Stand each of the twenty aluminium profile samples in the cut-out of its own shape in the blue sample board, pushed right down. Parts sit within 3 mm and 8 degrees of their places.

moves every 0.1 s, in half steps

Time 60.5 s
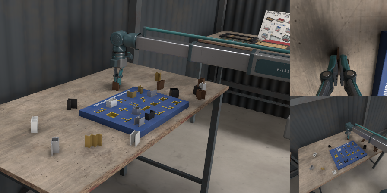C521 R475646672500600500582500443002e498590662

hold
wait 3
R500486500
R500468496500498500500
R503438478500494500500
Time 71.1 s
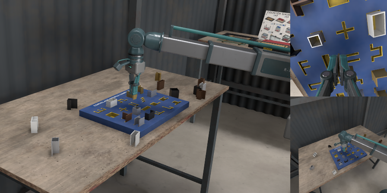C521 R498629599500600500428500570002e523575596

R560528612500466500500
R547538588500476500500
R528540555502486500500
R515536527
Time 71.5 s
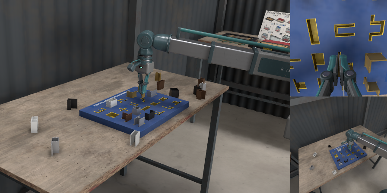C521 R507635616500600499417500556002e532580611

R506522510
R502510502
hold
hold
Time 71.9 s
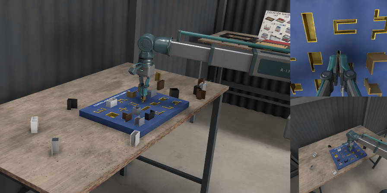C521 R508638617500600500417500556002e532583612

hold
R498504500500498498500
R498510500
R498520498
R500528498
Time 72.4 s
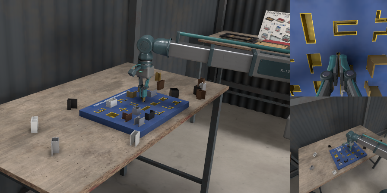C521 R507640617501600500416500555002e531584612

R500530500
R500526500
hold
R502506500
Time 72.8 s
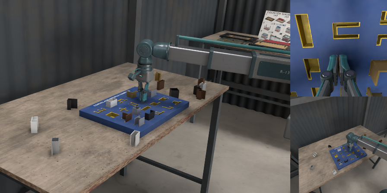C521 R507644617501600500416500555002e531588611

hold
hold
R500502500500500500510
R500502500500500500508
hold
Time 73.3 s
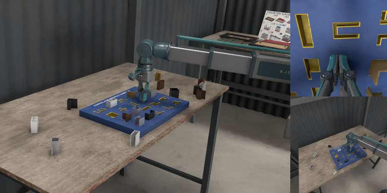C521 R508644617500600500416500555004e532588611

hold
hold
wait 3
R500486500
R500468502
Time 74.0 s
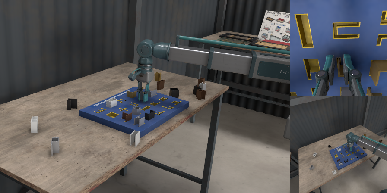C521 R508644617500600500416500555014e532588611

R500432502
R504406508
R518412545
R533436589500500500514
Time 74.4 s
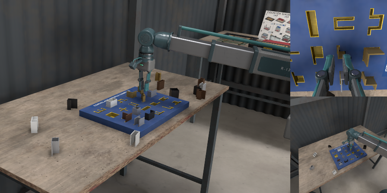C521 R508630619500600500416500555014e532576613

R547468626
R551488640
R553498644
R553500644
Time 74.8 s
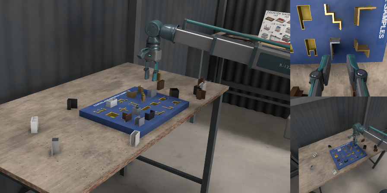C521 R517626642500600500416500555028e540573634

R555500644500502500500
R555500644
R553504642
R551510638
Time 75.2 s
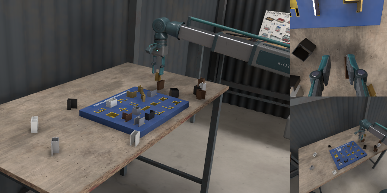C521 R526626668500600499417500556028e548573656

R544522618
R535532595
R522536559
R511532532
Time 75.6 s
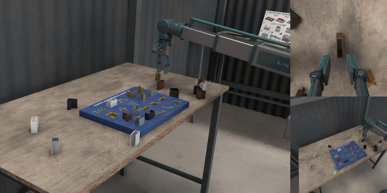C521 R533631686500600499417500556028e553577672

R504520512
hold
hold
hold
